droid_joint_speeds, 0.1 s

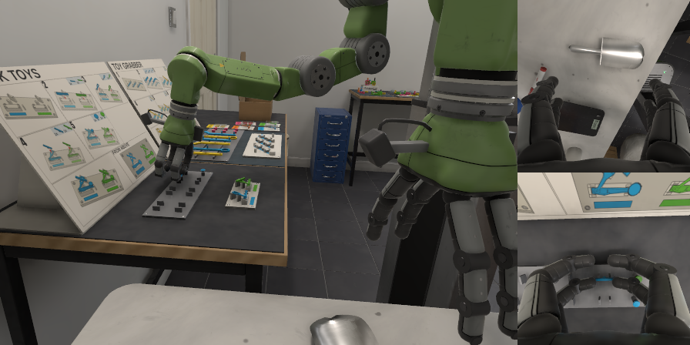R joints -15 -8 66 40 140 107 -95, 564 -97 820, 20 -6 -98, -26 -96 0, 15, tips 18 -19 129, 18 13 128, -18 19 130, -18 -19 131. L joints 50 -42 88 70 111 159 151, 290 443 917, 0 0 -100, 0 -100 0, 126, tips 18 74 147, 18 -74 147, -18 -74 147, -18 74 147. Torso joints 693. Base. Camera 514 687 1108, -19 -92 -34, -98 19 4

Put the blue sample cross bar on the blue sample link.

[0.00, 0.00, 0.00, 0.00, 0.00, 0.00, 0.00, 0.84, 0.000, 0.000, 0.000, 0.000, 0.000, 0.000, 0.000, 0.000, 0.000, 0.000, 0.000, 0.000, 0.00, 0.00, 0.00, 0.00, 0.00, 0.00, 0.00, 0.00, 0.000, 0.000, 0.000, 0.000, 0.000, 0.000, 0.000, 0.000, 0.000, 0.000, 0.000, 0.000, 0.000, 0.000, 0.000, 0.00]
